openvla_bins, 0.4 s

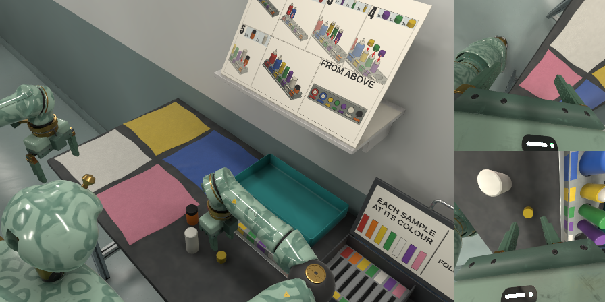R -13 240 1053, 0 75 66, 74 -45 51, 46. L -462 37 1079, 1 76 65, 47 -58 67, 110. Base. Camera 962, 0 -75 -66

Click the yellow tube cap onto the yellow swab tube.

127 164 158 128 128 128 107 128 128 128 128 128 128 255 128 128 128
